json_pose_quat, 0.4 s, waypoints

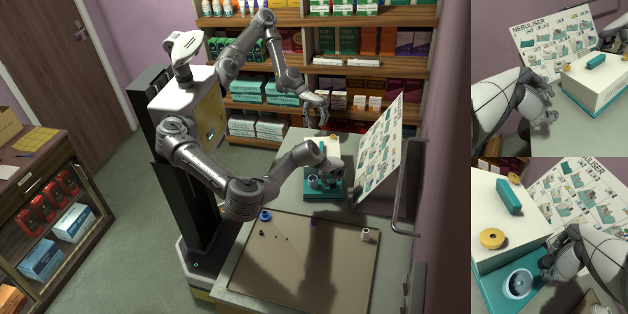R 600 -12 74, 1 -1 -100, 73 69 0, 23, tips 14 23 134, 17 78 135, 7 47 75, -11 45 65. L 462 289 110, 9 -36 -93, -99 3 -11, 31, tips 15 -27 134, 26 -74 135, 7 -74 135, -11 -44 71. Base. Camera 832 -1061 1168, -39 65 -65, 91 37 -18
{"right": {"position": [0.600, -0.012, 0.074], "rotation": [0.006, 0.395, 0.919, -0.005], "gripper": 0.023, "thumb": [0.014, 0.023, 0.134], "index": [0.017, 0.078, 0.135], "middle": [0.007, 0.047, 0.075], "ring": [-0.011, 0.045, 0.065]}, "left": {"position": [0.462, 0.289, 0.110], "rotation": [0.094, 0.676, -0.711, 0.167], "gripper": 0.031, "thumb": [0.015, -0.027, 0.134], "index": [0.026, -0.074, 0.135], "middle": [0.007, -0.074, 0.135], "ring": [-0.011, -0.044, 0.071]}, "base": [0.000, 0.000, 0.000]}

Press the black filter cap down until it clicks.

{"right": {"position": [0.600, -0.012, 0.085], "middle": [0.006, 0.047, 0.080], "ring": [-0.011, 0.044, 0.071]}}
